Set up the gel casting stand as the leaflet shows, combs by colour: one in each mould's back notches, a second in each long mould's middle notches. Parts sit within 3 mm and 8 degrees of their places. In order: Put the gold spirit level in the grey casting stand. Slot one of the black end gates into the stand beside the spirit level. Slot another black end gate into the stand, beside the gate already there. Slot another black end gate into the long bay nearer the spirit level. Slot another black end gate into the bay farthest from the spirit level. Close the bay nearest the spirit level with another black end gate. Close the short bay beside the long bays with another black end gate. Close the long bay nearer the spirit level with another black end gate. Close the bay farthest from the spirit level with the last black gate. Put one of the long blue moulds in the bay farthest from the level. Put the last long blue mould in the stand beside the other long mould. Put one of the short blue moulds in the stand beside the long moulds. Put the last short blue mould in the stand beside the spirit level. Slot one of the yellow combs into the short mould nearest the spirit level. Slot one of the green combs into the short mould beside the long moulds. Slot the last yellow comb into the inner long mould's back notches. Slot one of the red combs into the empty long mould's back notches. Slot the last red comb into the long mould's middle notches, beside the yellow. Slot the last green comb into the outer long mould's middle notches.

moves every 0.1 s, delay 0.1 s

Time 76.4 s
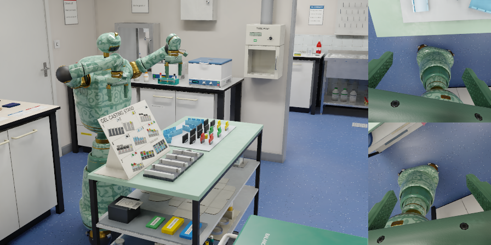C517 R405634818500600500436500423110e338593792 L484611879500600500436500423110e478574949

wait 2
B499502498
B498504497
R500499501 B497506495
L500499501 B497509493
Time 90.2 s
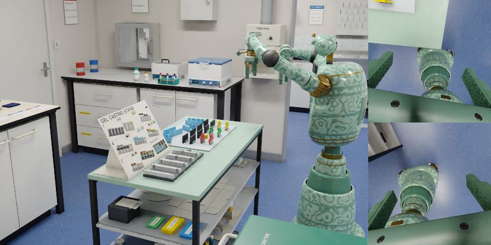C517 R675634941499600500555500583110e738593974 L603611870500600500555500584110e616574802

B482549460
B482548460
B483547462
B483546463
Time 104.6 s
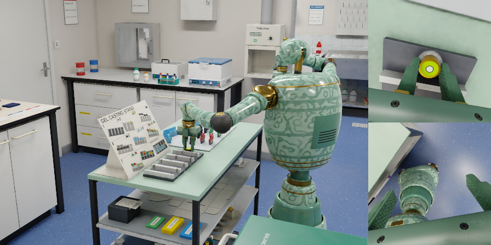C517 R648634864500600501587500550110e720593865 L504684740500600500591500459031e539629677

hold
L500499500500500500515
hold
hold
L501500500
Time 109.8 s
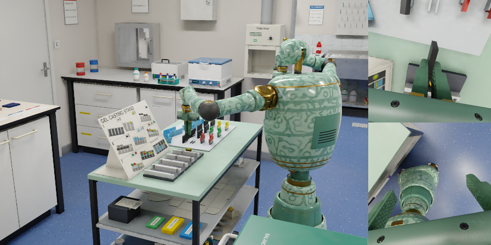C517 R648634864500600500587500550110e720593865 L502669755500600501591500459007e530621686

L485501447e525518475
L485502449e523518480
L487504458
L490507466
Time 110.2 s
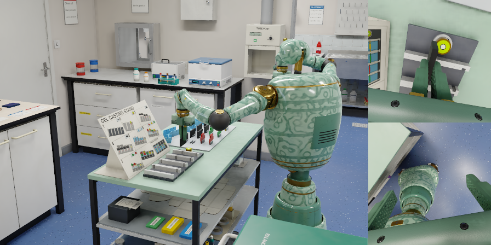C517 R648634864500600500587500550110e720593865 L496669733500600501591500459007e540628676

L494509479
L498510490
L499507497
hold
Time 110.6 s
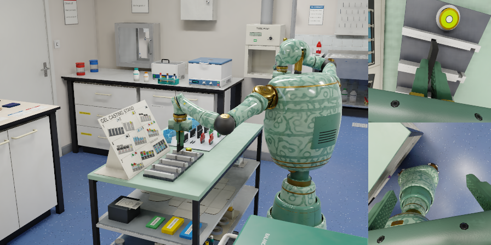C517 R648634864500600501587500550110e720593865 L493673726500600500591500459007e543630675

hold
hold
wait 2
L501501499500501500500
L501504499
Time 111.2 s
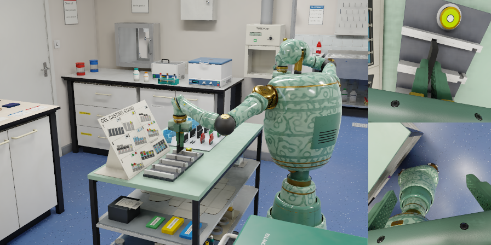C517 R648634864500600501587500550110e720593865 L493674726500600500591500458007e543630675

L501505499
L500504500
L500504500
L500505500e501505501
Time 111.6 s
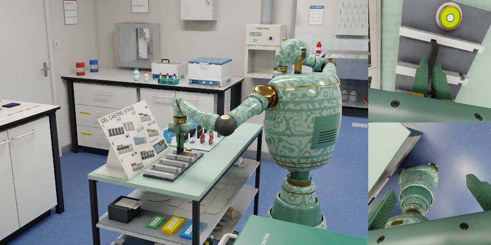C517 R648634864500600501587500550110e720593865 L493676726500600500591500458007e543631675

L500505500e501506501
L500504499
L500504499
L500505499
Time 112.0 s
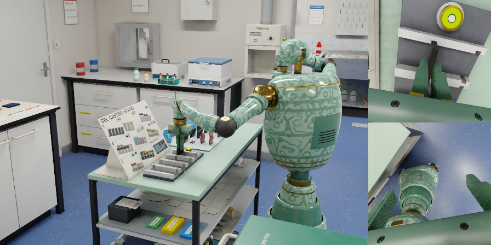C517 R648634864500600500587500550110e720593865 L493678726500600500591500458007e543633675

L500505499
L500505500
hold
hold
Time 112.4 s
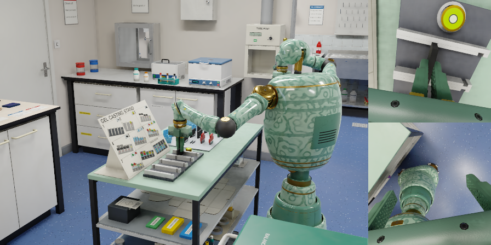C517 R648634864500600501587500550110e720593865 L493680726500600500591500458007e544634675

hold
hold
L500499499500500500519
hold
hold
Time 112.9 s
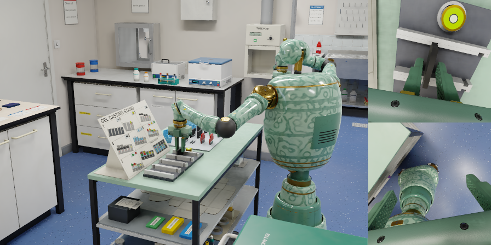C517 R648634864500600501587500550110e720593865 L493680726500600500591500458026e544634675

L501500500
hold
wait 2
L500491500
L500482502
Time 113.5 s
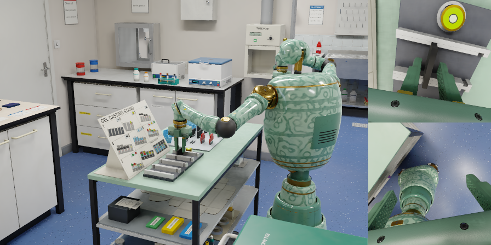C517 R648634864500600501587500550110e720593865 L493679726500600500591500458026e544633675

L502478514e489488506
L503479527e482485512
L504485540e476484519
L506493548500500499504e473483524
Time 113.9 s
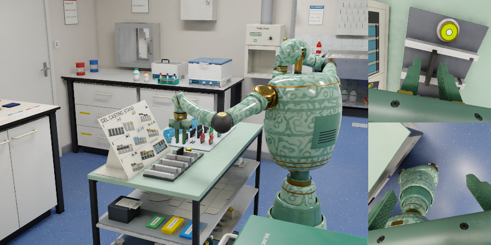C517 R648634864500600501587500550110e720593865 L494671736500600500591500458026e537627679

L506497551e472480528
L506500551e473479531
L506500551e475479534
L505500552
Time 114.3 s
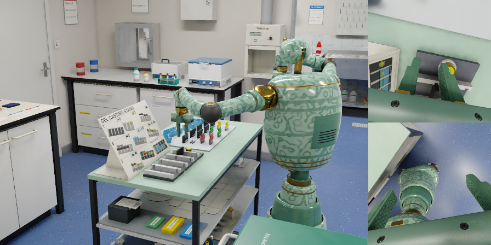C517 R648634864500600501587500550110e720593865 L497670758501600499591499458030e525618692

L505499552
L506500551
L505502547
L504505539
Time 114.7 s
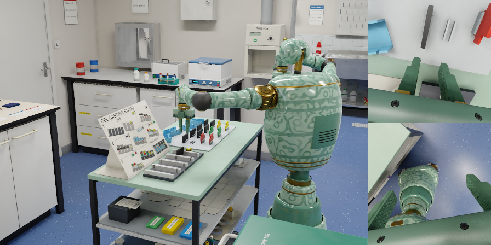C517 R648634864500600501587500550110e720593865 L499671779501600499591499458030e517609710

L502509526
L501511514
L500508505
L500503501
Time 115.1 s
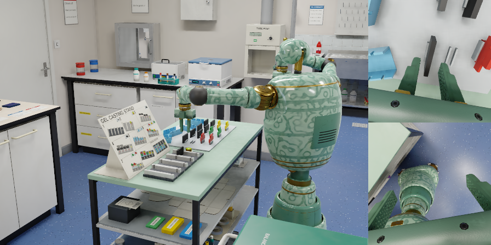C517 R648634864500600501587500550110e720593865 L500675787501600500591499458030e516607718

hold
hold
L501503499500499501500
L501507499500498501500
L500513499
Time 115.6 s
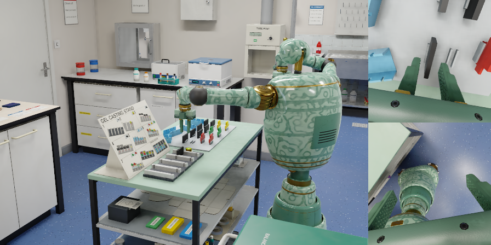C517 R648634864500600501587500550110e720593865 L500676787500600500591500459030e515608718

L500516499
L500513500
L500507500
hold
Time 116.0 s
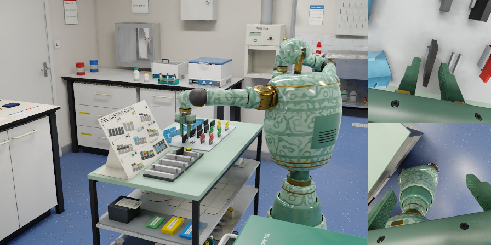C517 R648634864500600500587500550110e720593865 L500681787500600500592500460030e515609719

hold
L501500500500500500470
hold
hold
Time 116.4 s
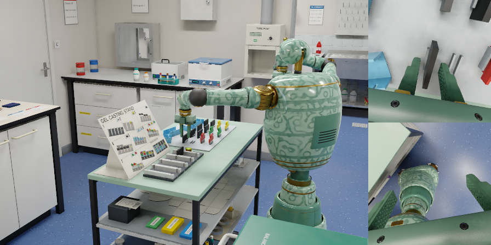C517 R648634864500600501587500550110e720593865 L500682787500600500592500460010e515609719

L500499499
hold
hold
hold
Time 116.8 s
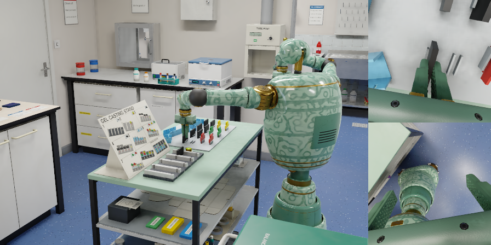C517 R648634864500600501587500550110e720593865 L500682787500600500592500460007e515609719

L500490500
L500479500
L500467498e501491494
Re500499499 L500460494e503490492
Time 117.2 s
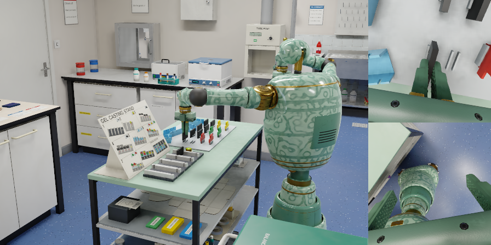C517 R648634864500600500587500550110e720593865 L500674787500600500592500460007e516607717

L497459482e505495482
L495464468
L492476456
L491490448
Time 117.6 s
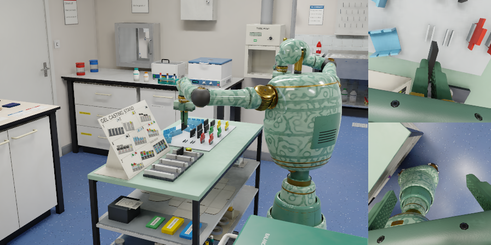C517 R648634864500600500587500550110e720592865 L498659775500600501592501460007e519609706

L490497446499501500500
L490499445
L491500444
L491501445
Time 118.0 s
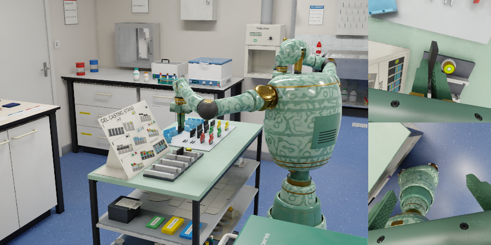C517 R648634864500600500587500550110e720592865 L494658752500600501591501459007e527620690

L490501445
L490500444
L490501444e522505477
L491502446e522500478
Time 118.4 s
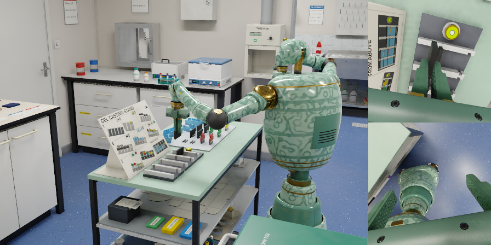C517 R648634864500600500587500550110e720592865 L489659729500600501591500459007e537626679

L491510448
L492519454
L494527467499501500500
L497529482e510522499
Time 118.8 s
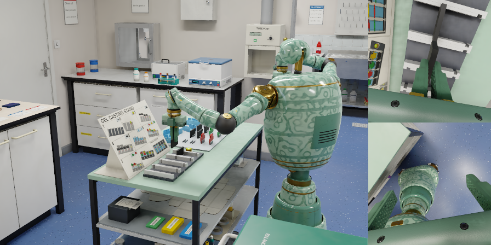C517 R648634864500600501587500550110e720592865 L486666710500600500591500458007e544631674

L499524493499500501500
L500516498
L500507499
hold
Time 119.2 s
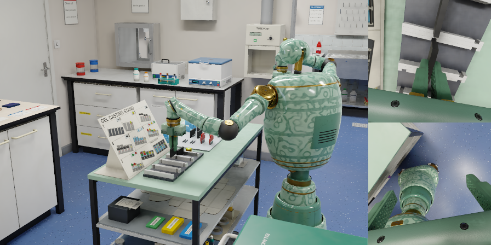C517 R648634864500600501587500550110e720592865 L485673709500600499591500458007e546636674

hold
L501500500
L501501500
L501502500501500499500
L501503500
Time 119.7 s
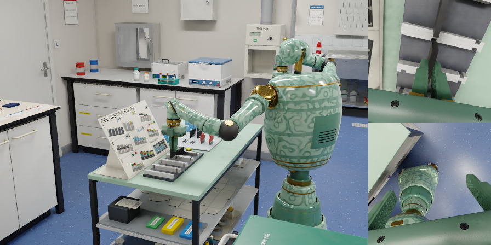C517 R648634864500600501587500550110e720592865 L486674709500600500591500458007e546637674

L500504500
L500504500
L500504500
L501504500
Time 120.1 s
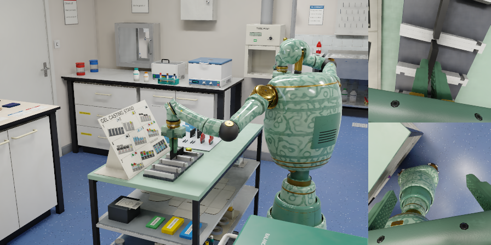C517 R648634864500600501587500550110e720592865 L486676709501600500591499458007e546638674

L500504500
L500504500
L500504500
L500505499
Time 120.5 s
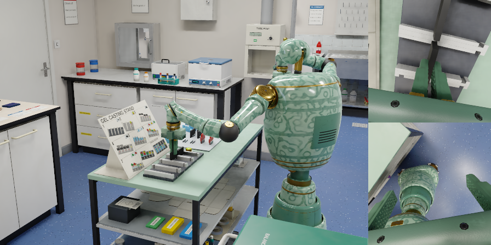C517 R648634864500600501587500550110e720592865 L486678709501600500591500458007e547639674

L500504499e501506502
L500504500
L500504500
hold
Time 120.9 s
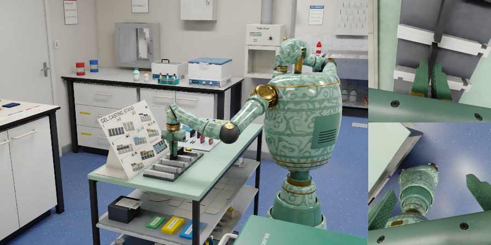C517 R648634864500600501587500550110e720592865 L486680709501600500591500458007e547640675

hold
hold
L501500500500500500519
hold
hold
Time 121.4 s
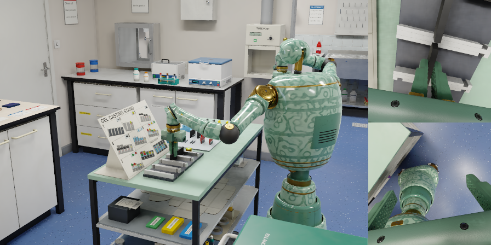C517 R648634864500600501587500550110e720592865 L486680709501600500591500458026e547641675

hold
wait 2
L500490500
L501480502
L506477515
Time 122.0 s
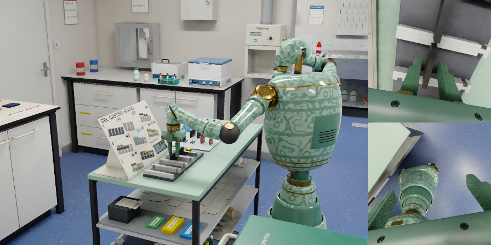C517 R648634864500600501587500550110e720592865 L486678709501600500591500458026e547638674

L511478529e490485502
L515486542
L518493550500500500503
L520498553e480486514
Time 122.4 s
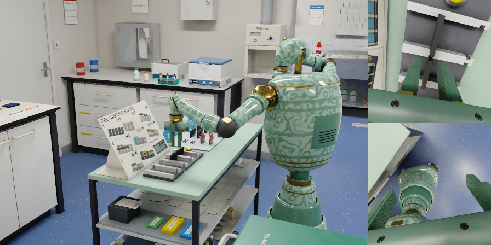C517 R648634864500600501587500550110e720592865 L491670723500600500591500458027e541631676

L520500554e479487516
L520500555e476485521
L520500554e475482524
L520499554e474479528
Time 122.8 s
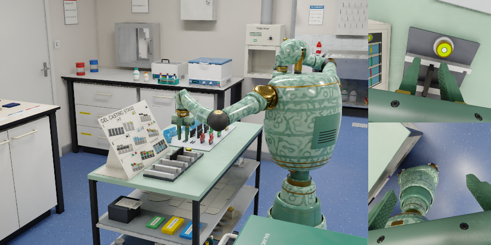C517 R648634864500600501587500550110e720592865 L499670746500600499591500458029e532624685

L519499553e474477533
L520499554
L520500554500499500500
L520500555
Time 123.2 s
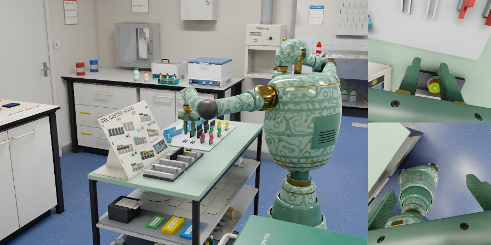C517 R648634864500600501587500550110e720592865 L507670768500600499591500458029e521613701

L519499555e483473551
L519499554e489473553
L519500553
L517502548
